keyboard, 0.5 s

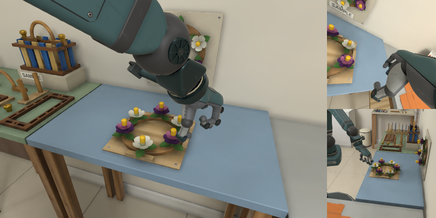R 80 272 343, 0 100 1, 80 -1 59, 31, tips 16 15 108, 16 79 109, 7 44 74. Base. Camera 407, 1 52 85, 100 -2 0

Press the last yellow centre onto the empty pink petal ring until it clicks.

> d3 r4 s7 e1 x1
